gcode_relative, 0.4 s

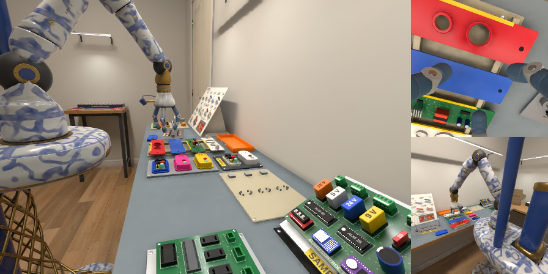R 421 208 93, 2 1 -100, 18 98 1, 64, tips 0 -40 147, 34 20 147, -35 20 147. Base. Camera 401 -608 265, 23 94 -26, 97 -23 2

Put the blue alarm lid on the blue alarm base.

G91 G1 X-34.2 Y64.0 Z-0.4 A0.1 B0.3 C2.3 S63.7
